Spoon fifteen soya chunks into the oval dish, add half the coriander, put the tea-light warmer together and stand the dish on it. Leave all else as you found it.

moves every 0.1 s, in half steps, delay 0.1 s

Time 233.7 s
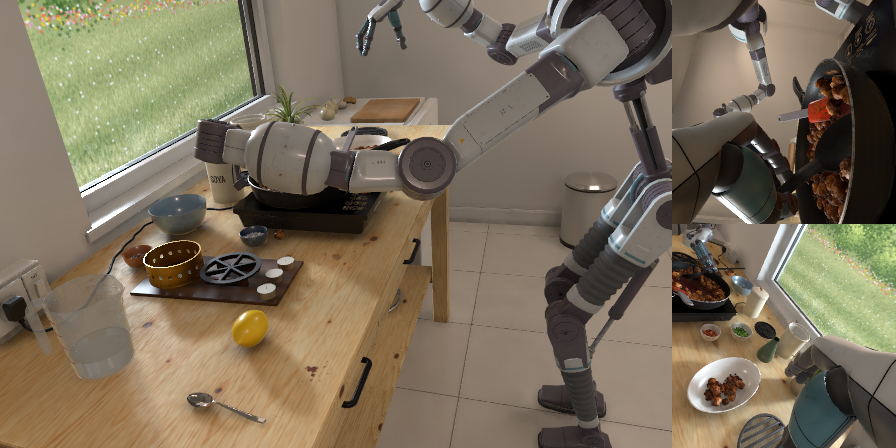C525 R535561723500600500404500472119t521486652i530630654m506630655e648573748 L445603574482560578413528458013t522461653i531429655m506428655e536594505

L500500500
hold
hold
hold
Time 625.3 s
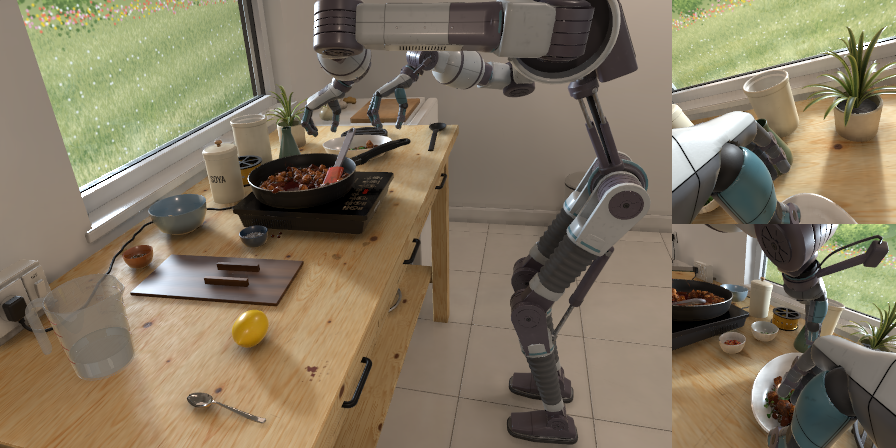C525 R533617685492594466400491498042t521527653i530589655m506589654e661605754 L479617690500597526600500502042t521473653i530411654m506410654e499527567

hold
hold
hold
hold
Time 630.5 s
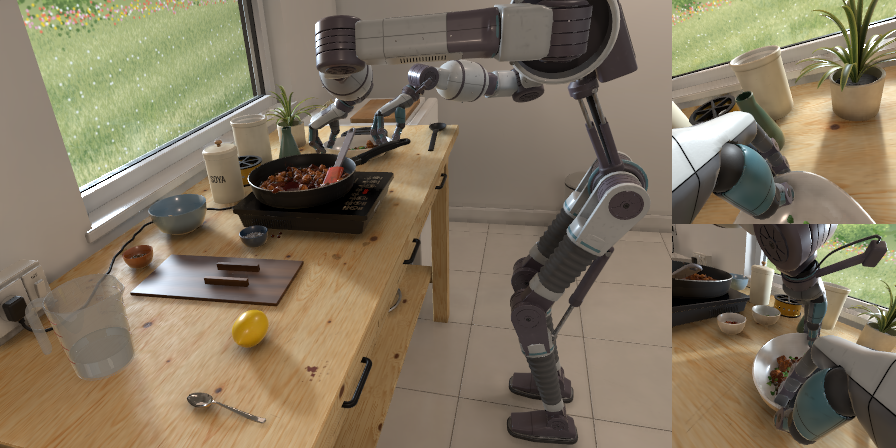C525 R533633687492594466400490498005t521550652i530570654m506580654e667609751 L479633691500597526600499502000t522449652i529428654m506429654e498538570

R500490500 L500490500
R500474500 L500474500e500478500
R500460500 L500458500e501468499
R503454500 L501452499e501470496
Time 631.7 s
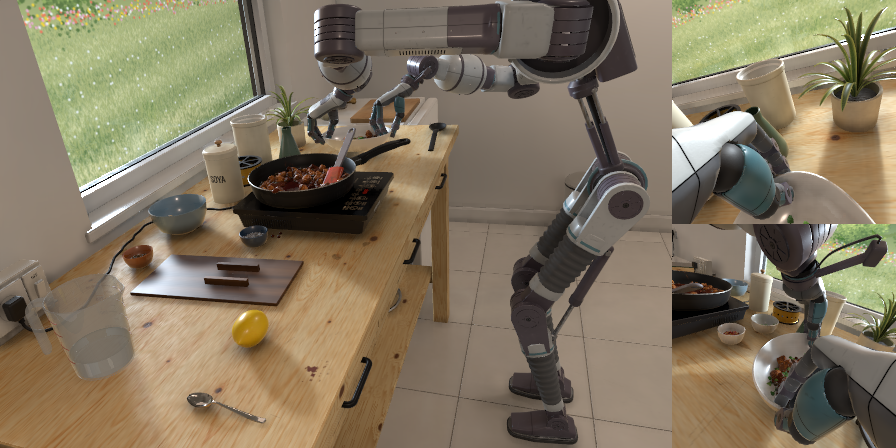C525 R533624687492594466400491498005t521550652i530570654m506580654e664607753 L479624691500597526600499502000t522449652i529428654m506429654e499532568

hold
hold
R501498499
Rt505525490
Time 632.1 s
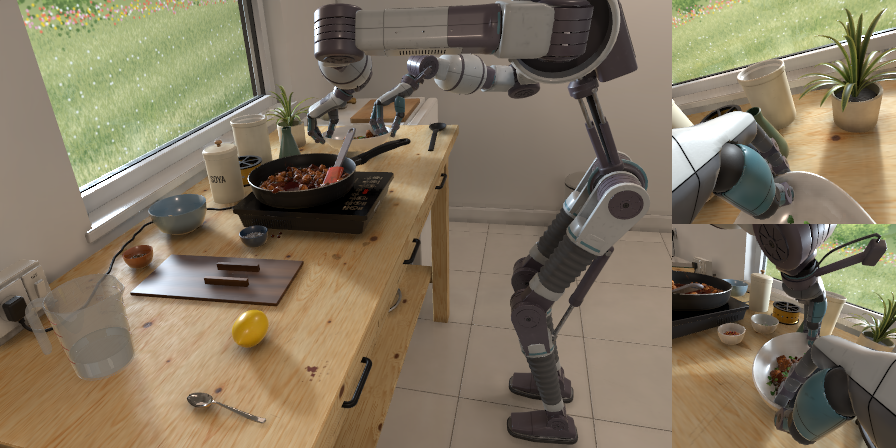C525 R533624687492594466400491498005t521550652i530570654m506580654e664606753 L479624690500597526600499502000t522449652i529428654m506430654e499532568

hold
hold
hold
hold
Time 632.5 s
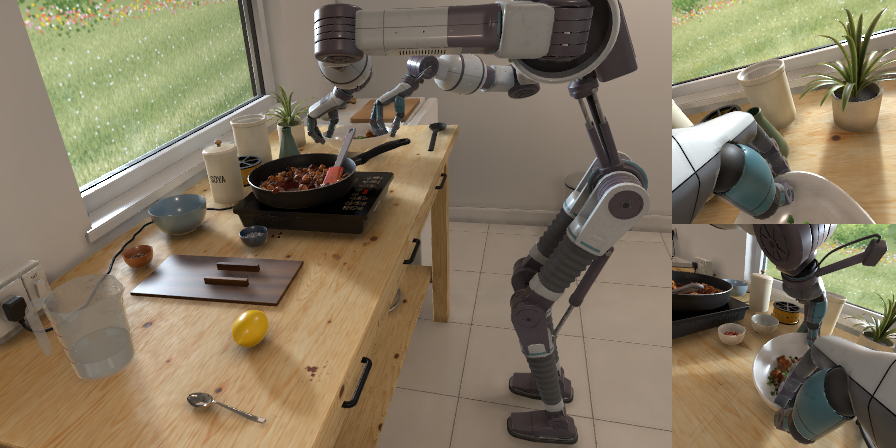C525 R533624687492594466400491498005t521550652i530570654m506580654e664606753 L479624690500597526600499502000t522449652i529428654m506430654e499532568

hold
hold
hold
hold
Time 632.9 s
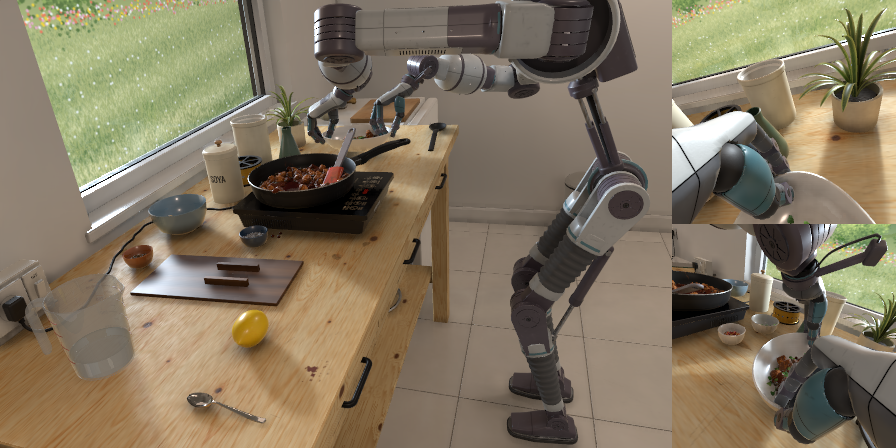C525 R533624687492594466400491498005t521550652i530570654m506580654e664606753 L479624690500597526600499502000t522449652i529428654m506430654e499532568

hold
hold
hold
hold
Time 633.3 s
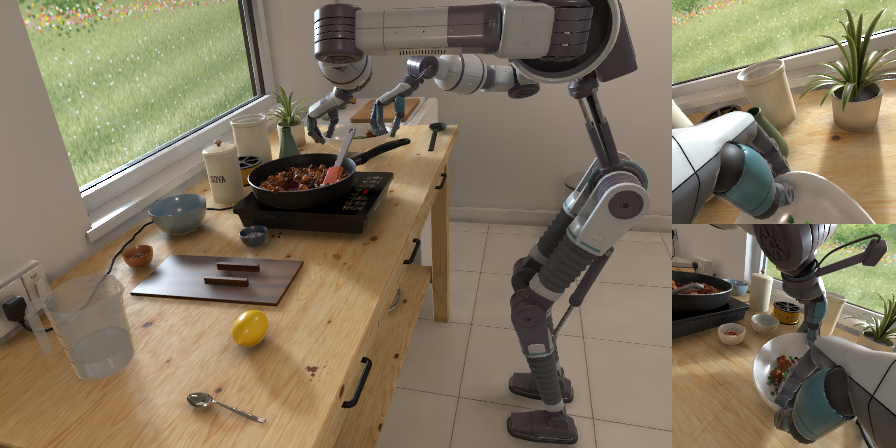C525 R533624687492594466400491498005t521550652i530570654m506580654e664606753 L479624690500597526600499502000t522449652i529428654m506430654e499532568

hold
hold
hold
hold
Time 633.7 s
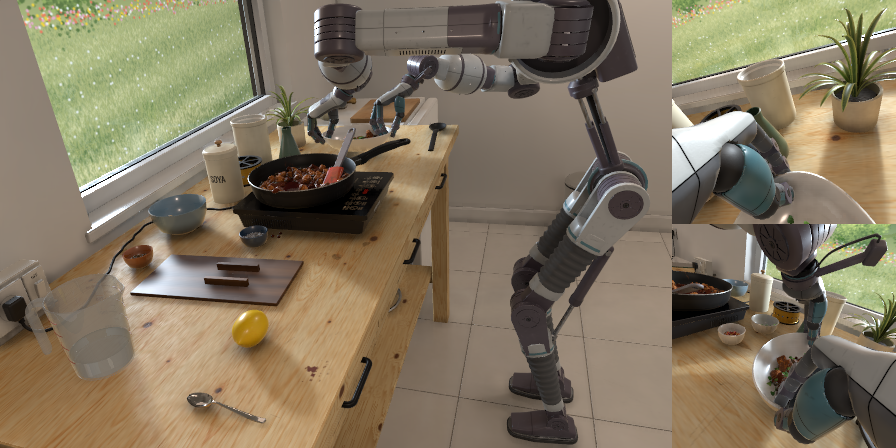C525 R533624687492594466400491498005t521550652i530570654m506580654e664606753 L479624690500597526600499502000t522449652i529428654m506430654e499532568

hold
Lt502476490
hold
hold
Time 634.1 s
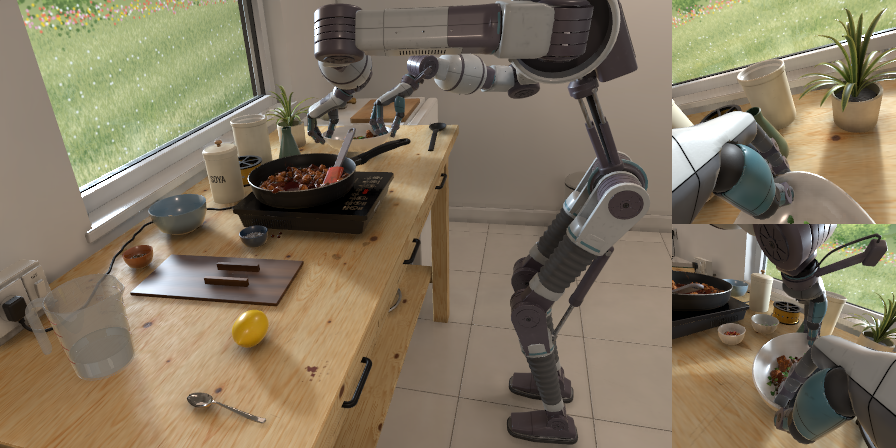C525 R533624687492594466400491498005t521550652i530570654m506580654e664606753 L479624690500597526600499502000t521449652i529428654m506430654e499532568

hold
hold
hold
hold
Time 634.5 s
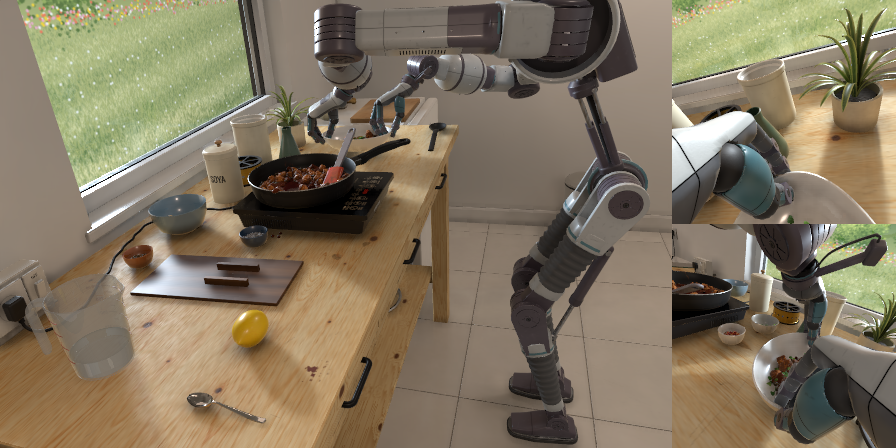C525 R533624687492594466400491498005t521550652i530570654m506580654e664606753 L479624690500597526600499502000t521449652i529428654m506430654e499532568

Rt506525489
hold
hold
hold
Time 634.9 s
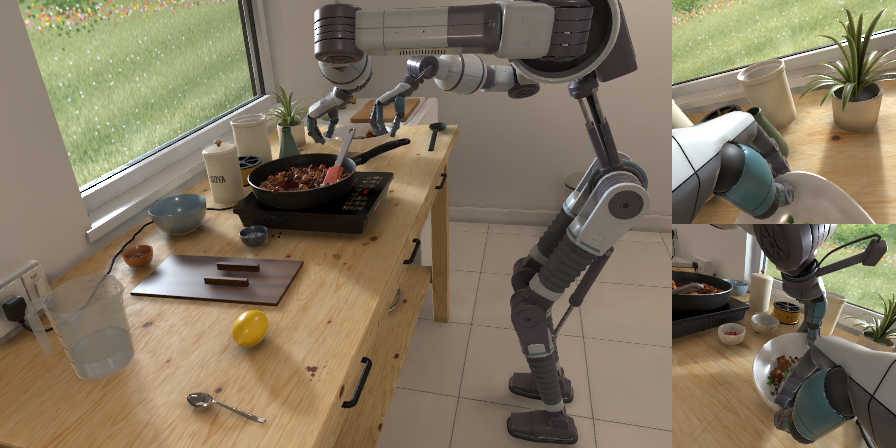C525 R533624687492594466400491498005t521550652i530570654m506580654e664606753 L479624690500597526600499502000t521449652i529428654m506430654e499532568

hold
hold
hold
hold
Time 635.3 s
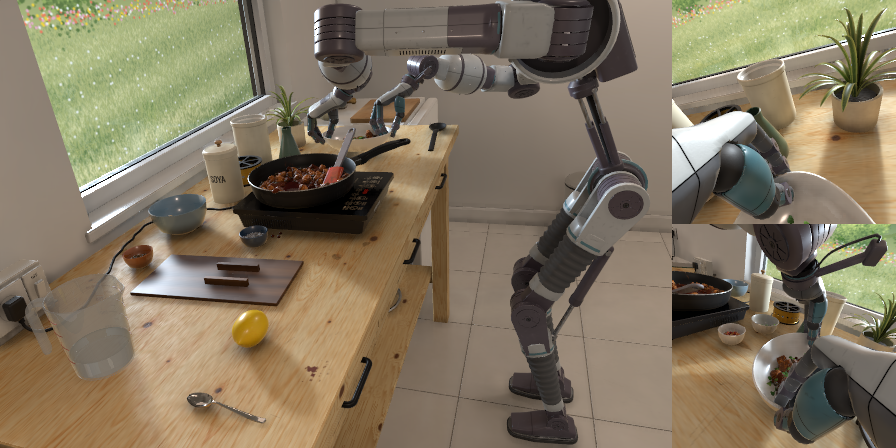C525 R533624687492594466400491498005t521550652i530570654m506580654e664606753 L479624690500597526600499502000t521449652i529428654m506430654e499532568

hold
hold
hold
hold
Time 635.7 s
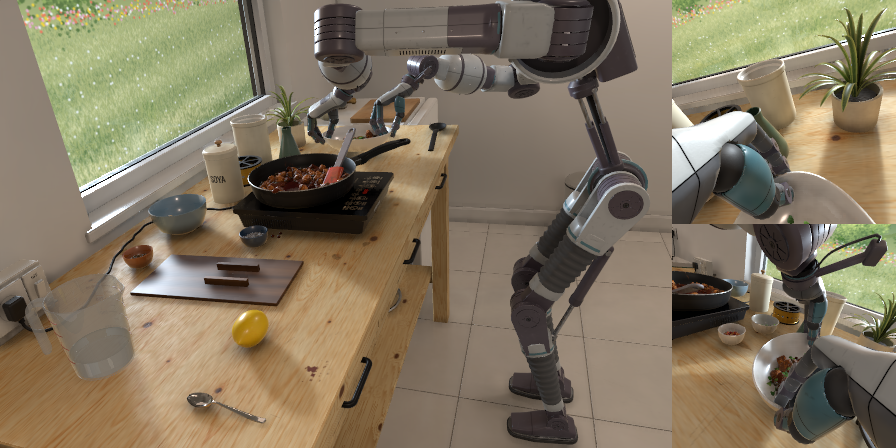C525 R533624687492594466400491498005t521550652i530570654m506580654e664606753 L479624690500597526600499502000t521449652i529428654m506430654e499532568

hold
hold
hold
hold
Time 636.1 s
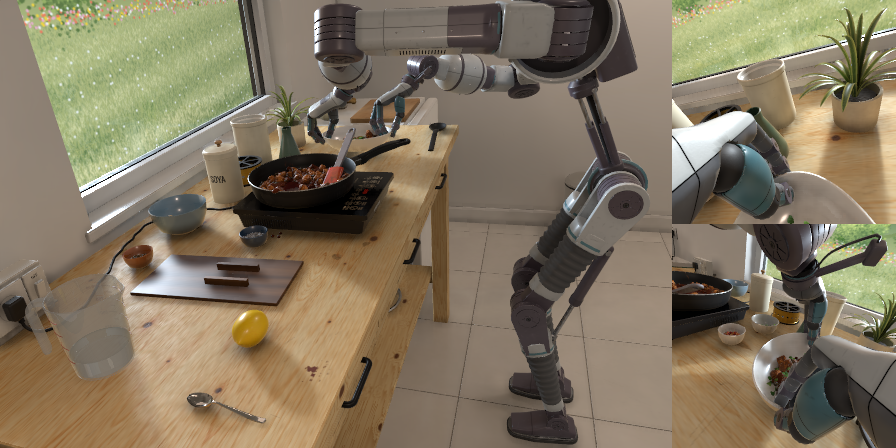C525 R533624687492594466400491498005t521550652i530570654m506580654e664606753 L479624690500597526600499502000t521449652i529428654m506430654e499532568

hold
hold
hold
hold
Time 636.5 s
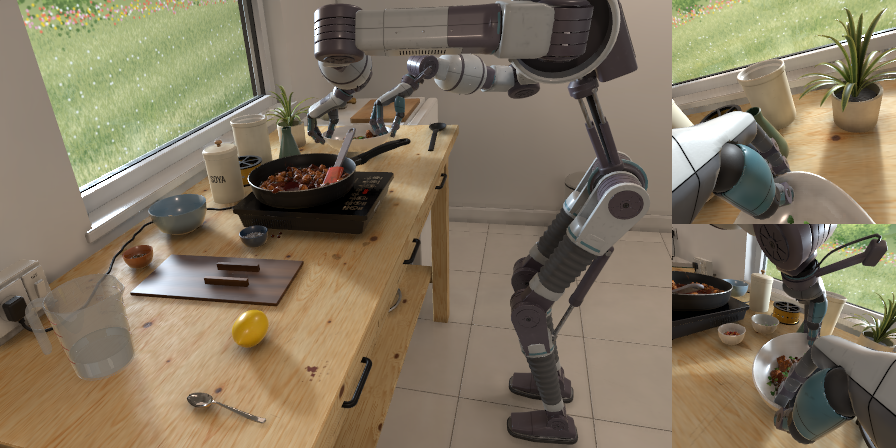C525 R533624687492594466400491498005t521550652i530570654m506580654e664606753 L479624690500597526600499502000t521449652i529428654m506430654e499532568

hold
hold
hold
hold
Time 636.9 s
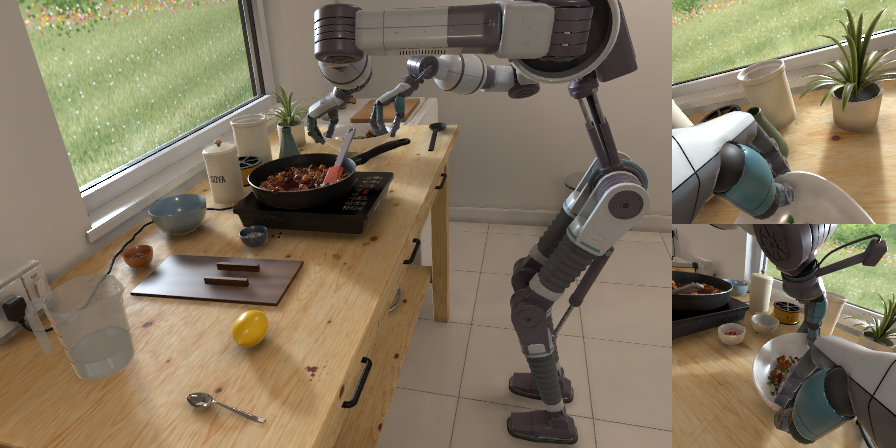C525 R533624687492594466400491498005t521550652i530570654m506580654e664606753 L479624690500597526600499502000t521449652i529428654m506430654e499532568

hold
hold
hold
hold
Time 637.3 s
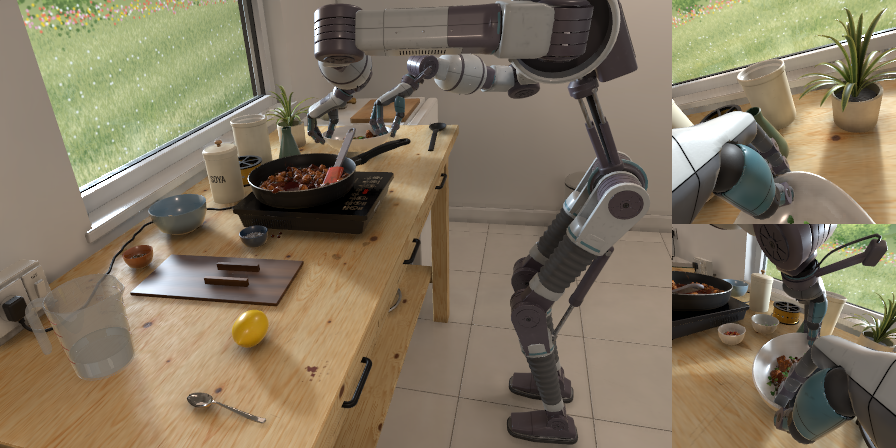C525 R533624687492594466400491498005t521550652i530570654m506580654e664606753 L479624690500597526600499502000t521449652i529428654m506430654e499532568

hold
hold
hold
hold
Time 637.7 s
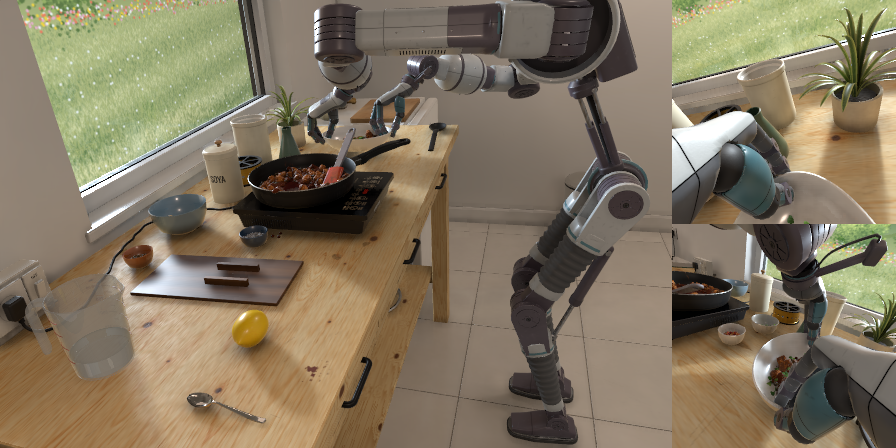C525 R533624687492594466400491498005t521550652i530570654m506580654e664606753 L479624690500597526600499502000t521449652i529428654m506430654e499532568

hold
hold
hold
hold
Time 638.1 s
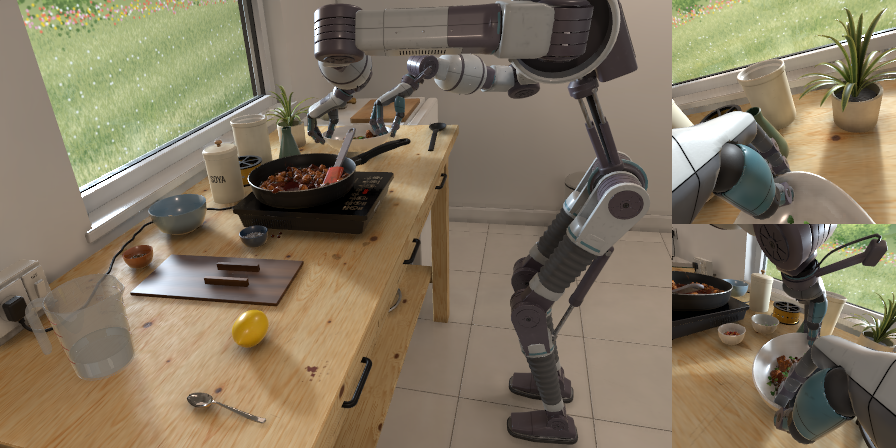C525 R533624687492594466400491498005t521550652i530570654m506580654e664606753 L479624690500597526600499502000t521449652i529428654m506430654e499532568

R496476496 L494476494
R490452490500500497500 L489452489500498503500
R485430484 L483426483e502456476
R482422481 L479420478e503446472
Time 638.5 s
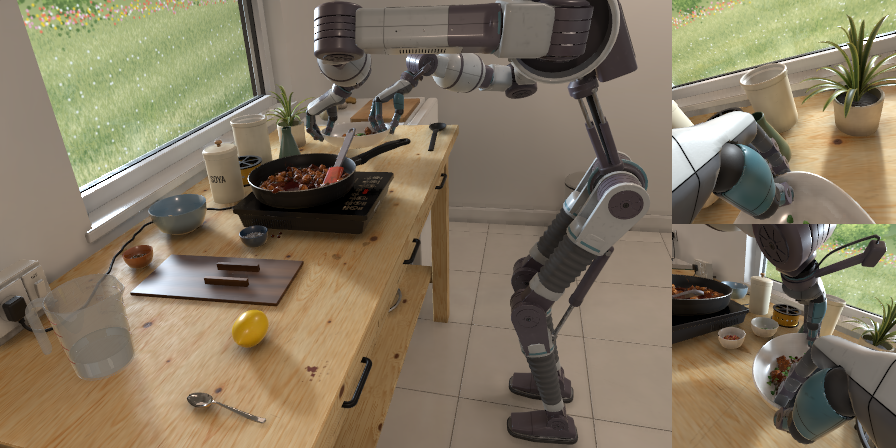C525 R532618685492594466400491498005t521550652i530570654m506580654e658606754 L478618689499597526600500503000t521449652i529428654m506430654e499527565

R476414481500498497500 L475412477e503450466
R473418481t507524490i499483493 L471416476500498500500e505452468
R465428478 L462426475
R455438480 L454436475
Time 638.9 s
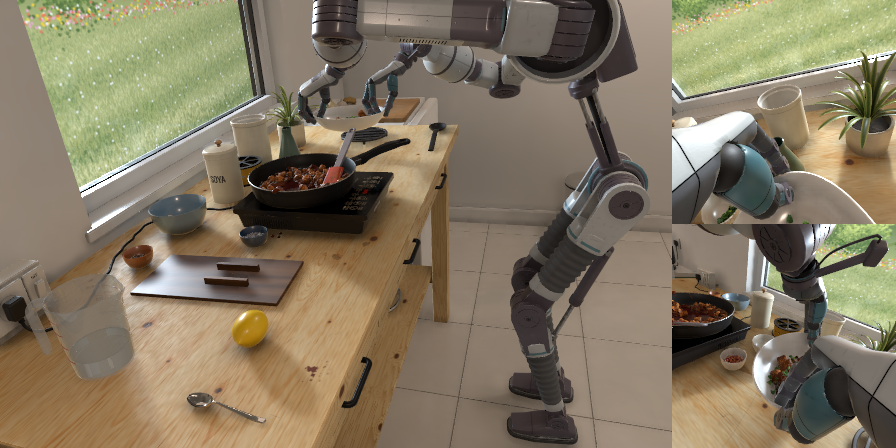C525 R526602681493594466400492497005t522550652i529570654m506580654e642605754 L473601684499596526600500503000t521449652i529428654m506430654e499518558

R444452477500498500500 L441450474
R434464475 L433462474500498500500e503484475
R425478475 L423478472e502492479
R417488475500500497500 L417486472e500500480
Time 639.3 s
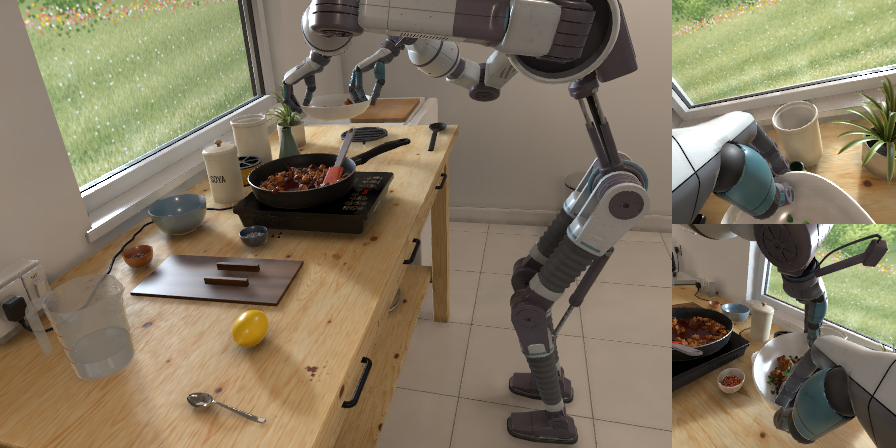C525 R514593676493594465400491496005t521550653i528570654m506580654e622606750 L460592679500597526600499504000t521449652i529428654m506430654e500515553

R413496473 L411496469499498501500e497514483
R410498473 L409496469e497512489
R410498473500500500500 L409498469e497514491
R411498475 L410496470501498501500e499512493
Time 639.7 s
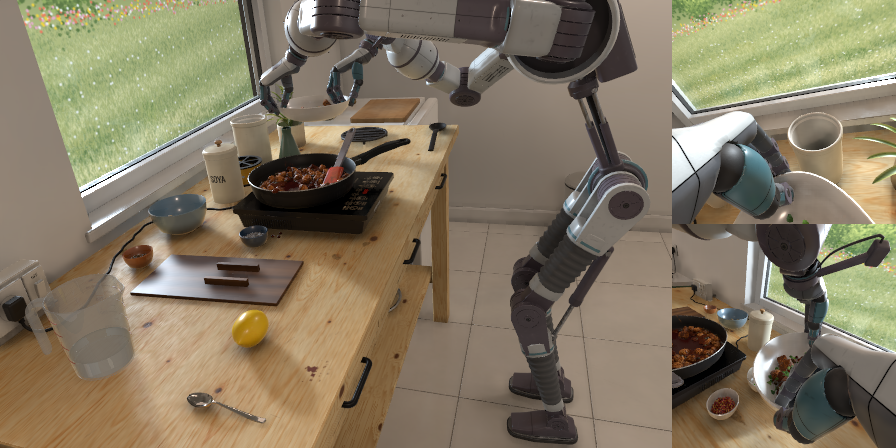C525 R496592671494594465400492495005t521550653i528570654m506580654e604607742 L442592673500597525600499505000t521449652i529428654m506430654e499518550

R411498475500500500500 L410494470e499512499
R413500473 L410498470e497516503
R413502473500500500500 L410500470501498504500e496518507
R410500473 L410498470e496516513
